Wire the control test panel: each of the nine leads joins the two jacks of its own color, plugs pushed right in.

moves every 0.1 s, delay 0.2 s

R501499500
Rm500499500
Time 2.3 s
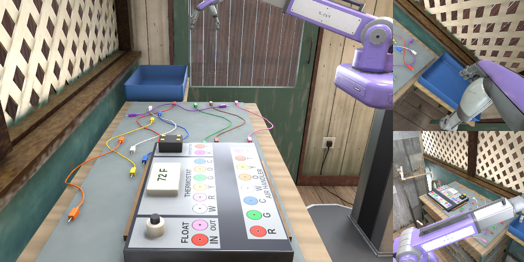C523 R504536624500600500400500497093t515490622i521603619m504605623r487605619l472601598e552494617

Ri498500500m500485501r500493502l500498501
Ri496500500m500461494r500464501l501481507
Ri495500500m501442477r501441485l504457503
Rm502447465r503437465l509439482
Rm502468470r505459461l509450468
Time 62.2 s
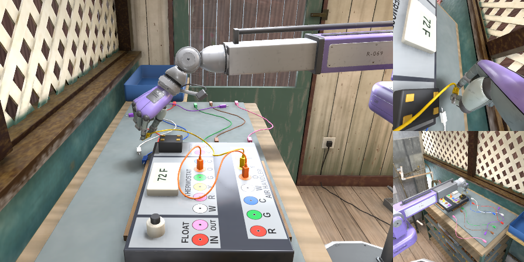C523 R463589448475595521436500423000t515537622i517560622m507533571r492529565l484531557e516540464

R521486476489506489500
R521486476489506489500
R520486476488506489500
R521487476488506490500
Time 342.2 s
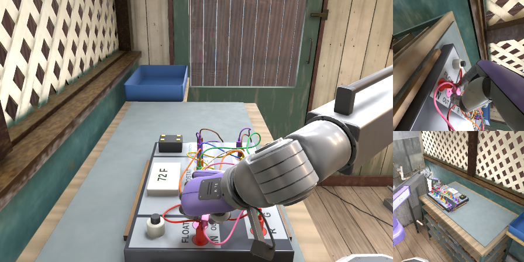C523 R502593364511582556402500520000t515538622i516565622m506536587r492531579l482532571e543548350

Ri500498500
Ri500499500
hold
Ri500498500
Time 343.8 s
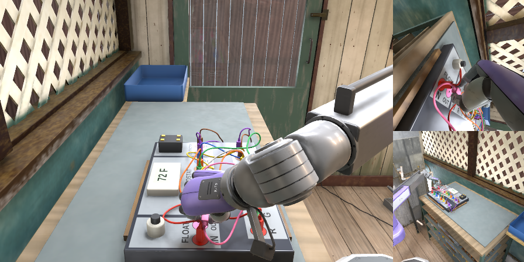C523 R501593364511582556402500520000t515539622i516562622m506534582r492529573l484530564e543548350

hold
Rm500499496r500499496l500500498
hold
Rm500499496r500499496
Rm500499496l500501499
R502497502497499500500
R503495504494497501500m500499496r500501498l500501499
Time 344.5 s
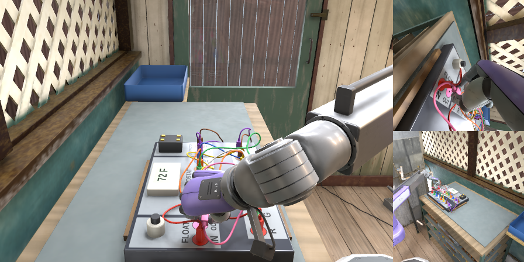C523 R502594364511582556402500520000t515540622i516563622m507533576r492528568l484530559e543548350

R505492507490495501500
R506491509487493501500m500500496r500501498
R504491509485491501500
R502493509485490500500
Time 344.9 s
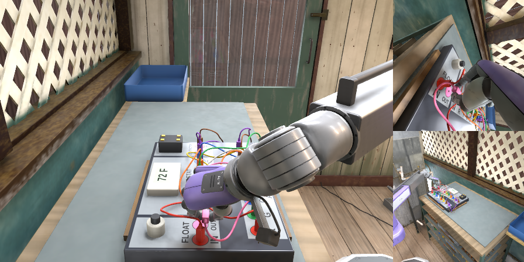C523 R502592365508586550401500516000t515540621i516563622m507532572r492528566l483531557e546545355

R501494508485489499500i501488497r499501498
R501495508484489499500
R501495507484489499500
R501495507484488499500
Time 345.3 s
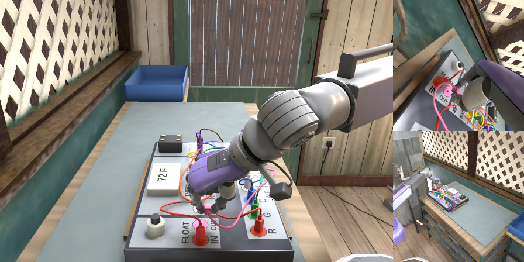C523 R503590368503595531400503501000t515540621i516563622m507533570r492528565l483531557e550539370

R500495507485488499500
R500495508485489499500
R500496508484489498500
R499497507484489497500
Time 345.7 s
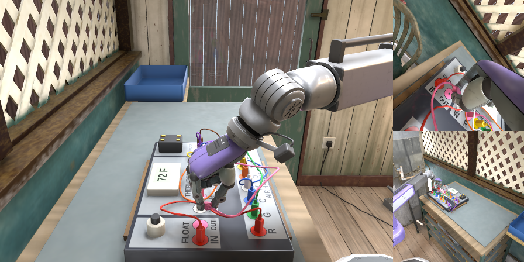C523 R503589369501600509402503483000t515540621i516563622m507533570r492529565l483531557e551537386

R498499506485490496500
R498500505485490494500
R497500504486490492500
R496501504486489492500
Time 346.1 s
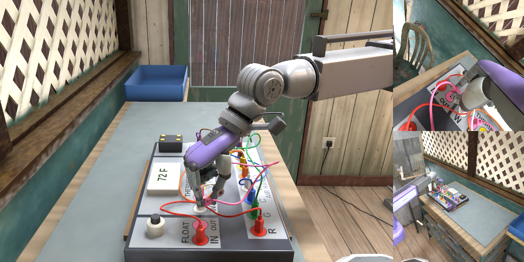C523 R502588371506599487406501467000t515540621i516563622m507533570r492529565l483531557e547538401

R497501504486489492500
R497501504485490492500
R497501504485490492500
R497502504486490492500
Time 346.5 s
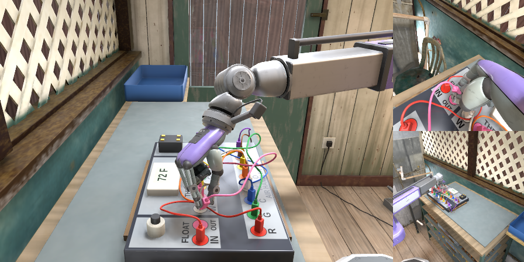C523 R501588372522592468413503450000t515540621i516563622m507533570r492529565l483531557e535542414

R497503504486490491500
R497504504486490491500
R496505504486492492500
R497508504488493492500
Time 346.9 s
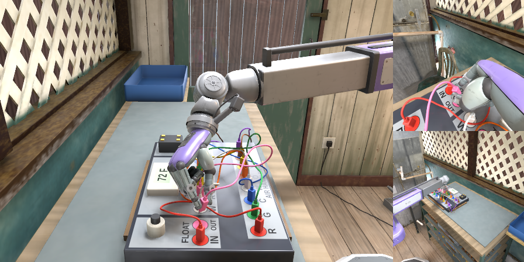C523 R500589372539580454422502438000t515540621i516563622m507533570r492529565l483531557e524550422

R497508504491495493500
R498507503494498495500
R500503501497499497500
hold
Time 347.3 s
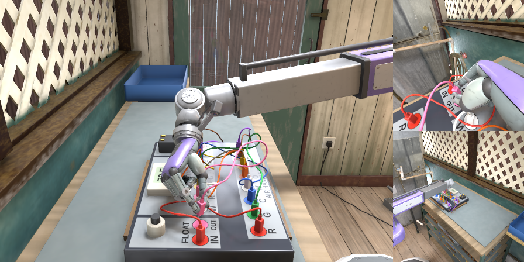C523 R499592373550568447428500431000t515540621i516563622m507533570r492529565l483531557e517557426

hold
hold
hold
hold
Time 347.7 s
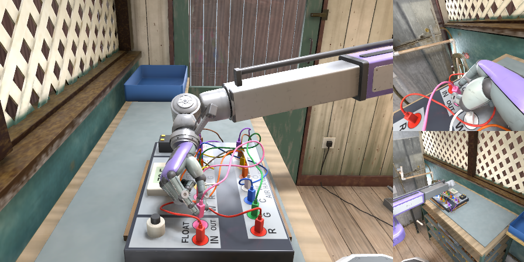C523 R499593373553565446428500430000t515540621i516563622m507533570r492529565l483531557e515559427

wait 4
R501501501501500496500
R501503501501500492500
R501504501501500494500
R502503501501500498500
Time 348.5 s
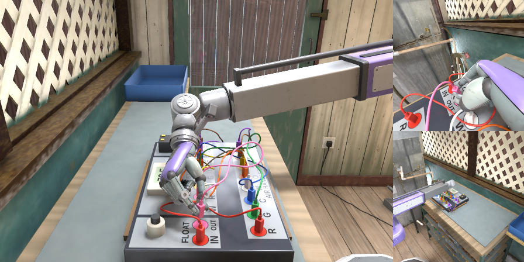C523 R499593373554565446428502430000t515540621i516563622m507533570r492529565l483531557e514559426

R502501500506500505500
R502500500511500511500
R503498499513500514500
R503497499514500514500
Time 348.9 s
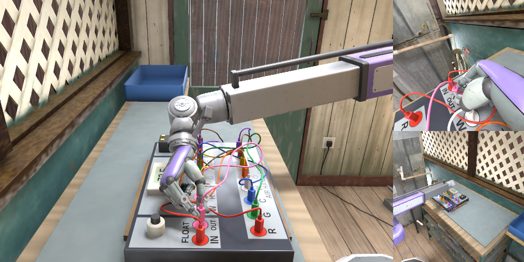C523 R499595373556565449428507431000t515540621i516563622m507533570r492529565l483531557e514559425

R503498500515500514500
R503498499515500514500
R503498499514500514500
R504498499514500514500
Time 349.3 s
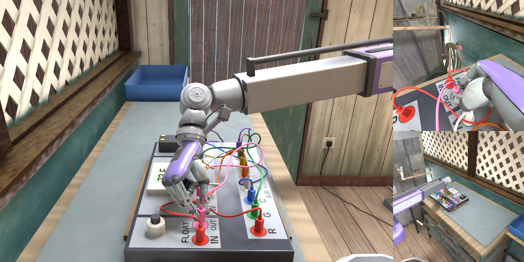C523 R499596373541584464427506432000t515540621i516563622m507533570r492529565l483531557e521551419

R503498499514500514500
R503498499513500513500
R503498500509500509500
hold
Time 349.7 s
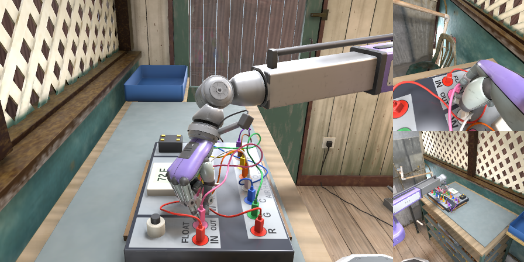C523 R499596373522596483426505433000t515540621i516563622m507533570r492529565l483531557e531545411

R501499501
hold
hold
hold
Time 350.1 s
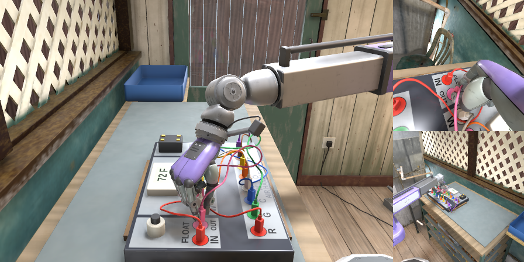C523 R500596373514599491425505434000t515540621i516563622m507533570r492529565l483531557e534544407

hold
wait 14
R500499502499495501500
R500501502498490502500t503522490i504477493m500500502l501500502
R500503502498488502500t505535479i507463484m500500503
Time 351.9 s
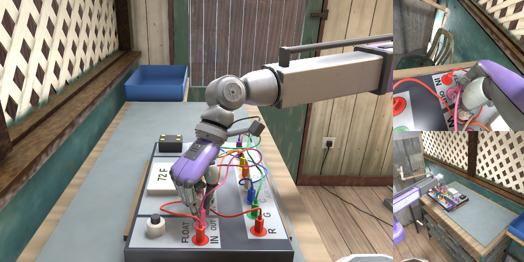C523 R500596373514599491425505434000t515540621i516563622m507533570r492529565l483531557e534544407

R501506502498488501500t507540472i509457477m500500502
R501507502498488501500i508456477m500500499l501500501
R501507502499488501500l501500500
R500506502500488500500r500500498
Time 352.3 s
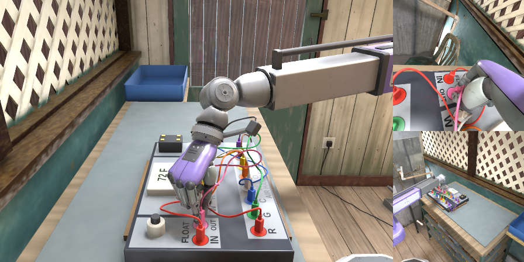C523 R499597373514599490437501422000t514542621i516563622m507533572r492529565l483531557e531546410

R500506502500488499500t508538474
R499507501500488500500
R500508501501489500500
R500508501501493499500
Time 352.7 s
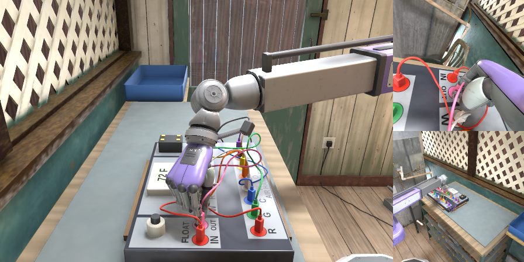C523 R499599373515599491452500412000t515543620i516564623m507533571r492529564l483531557e526548411

R500507501501497499500
R501507501
hold
Rt505535476i509457479m500500499
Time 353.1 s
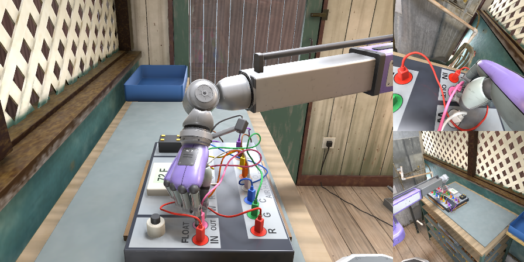C523 R499599373515599493461499408000t517543620i516564623m507533570r492529564l483531557e522548411

R501505501t503529483i506464485
R501502500t502524487i505469489
R501500500t502521489i505473491
R501498500t501520491i503476493
Rt501518492i504479494
R501499501500500500500t501517492i503481495
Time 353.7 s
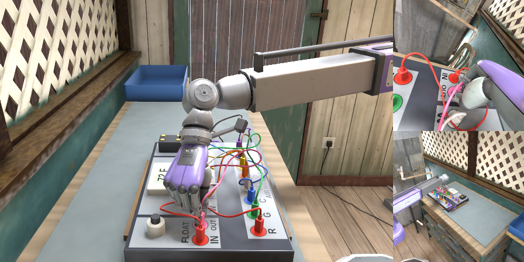C523 R499598373515599494461500408000t517542621i515564622m507533570r492529564l483531557e522547411

R502499501t501517492i503483495
hold
Rt501512495i502487497
Rt501504498i501495499r500500499
R501500501t500499500i500499500r500500499l499500500
Ri501500500r499500500l499500500
Rt500499500i500501500r499500500l501500500
Rt500499500r500500501l501500500
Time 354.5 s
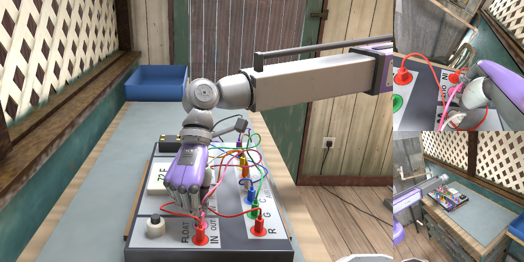C523 R499598373516599494461500408000t516541621i516565623m507533570r492529564l483531557e523547411

Rt500497500i499502500r501500500
Rt500492500i499504500m500500504r500500503l500500502
R501497501t499491500m500501507r500501507l500500506
R501492501i500502500m499502512r499501506l500501510
R501484501i500499500m500501506l500501507
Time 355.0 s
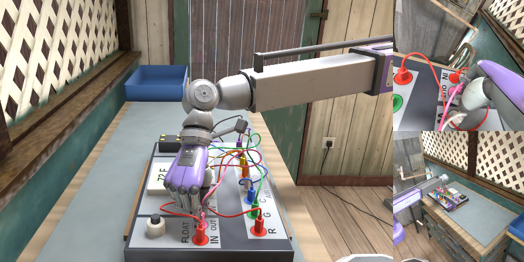C523 R499599373516599494461500408000t516537622i515568623m507533570r492529565l483531557e523547411

R501473501i500498500m500501503r499502507l500501505
R500463501i500497500m500501503r500500505l500502504
R500456501r500501503
R498455502i500498500m499502507r500501502l500501504
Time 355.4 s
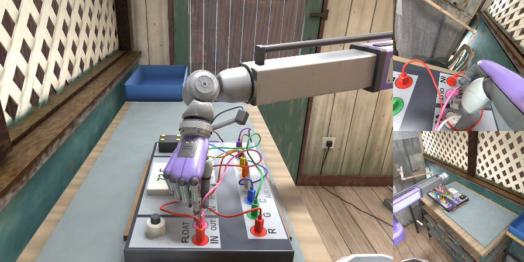C523 R499592373516599494461500408006t515530622i515569623m507534580r492530573l482531565e523542411

R497457503l500500502
R496459503
R495465503l500500501
R496471503
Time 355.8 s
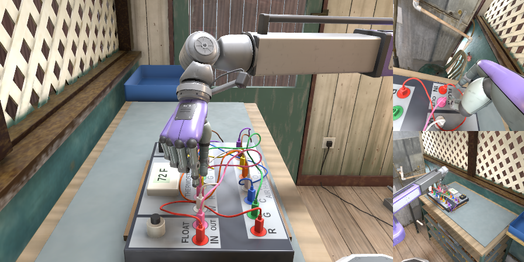C523 R498574373515599494461500408006t515530622i515566623m506536586r491531578l482532569e522526411

R497480503l500500501
R498488503l500500501
R499494502
hold
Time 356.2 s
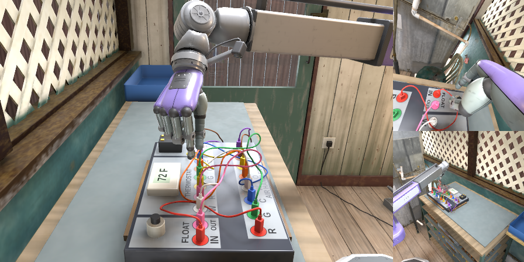C523 R496562374516599494461500408006t515530622i515566623m506536587r491532578l482532570e520516412

hold
hold
R503502508500503500500t500499500i500499500
R504506517500507500500t500505499i501493499m500500499r500499499
R506511527499512500500t499500500i500499500m501500500r500499500
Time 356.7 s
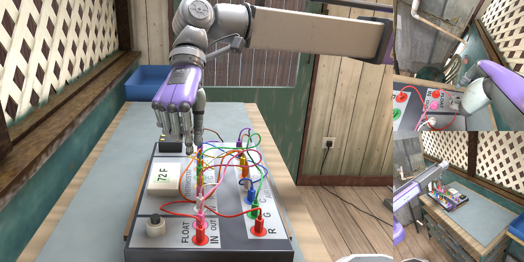C523 R495561374516599494461500408006t515530622i515566623m506536587r491532578l482532570e519515412

R507514534500516500500t500505499i501494499m500500499r500499499
R508516538500518500500t500498501i500503501m500500501r500500499
R508516539500518500500t500499501i500502500r500500499
R508517539500518501500
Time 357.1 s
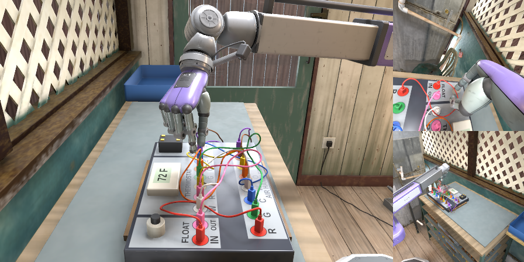C523 R497566386514599490444500417002t515532621i516561622m506536586r491531578l482532570e529521424

R508516539500518501500
R508516537501518500500
R507517535501517500500
R506518527500512500500
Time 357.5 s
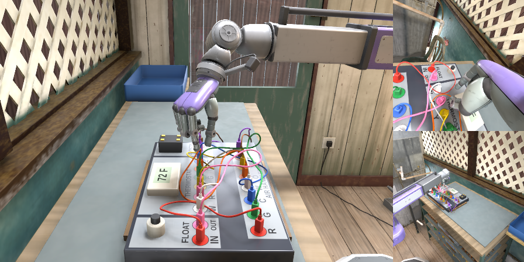C523 R500573400511598487426499433005t515531622i516564622m506536587r491531578l482532570e537526433

R504518517500507500500
R502520508
R500520503501501500500
R500519501
